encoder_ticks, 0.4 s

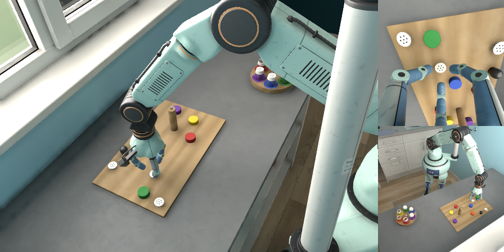R joints -53 50 87 -10 38 54, 319 460 59, 1 1 -100, 99 12 1, 39, tips 0 -27 147, 24 14 147, -24 14 147. Torso joints 278. Base. Camera -308 482 854, 68 -16 -72, -29 -96 -6
1447,2620,3037,1933,2478,2659,39,0,-27,147,24,14,147,-24,14,147,278,0,0,2048

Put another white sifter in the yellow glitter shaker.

1451,2643,3036,1929,2457,2660,39,0,-27,147,24,14,147,-24,14,147,278,0,0,2048
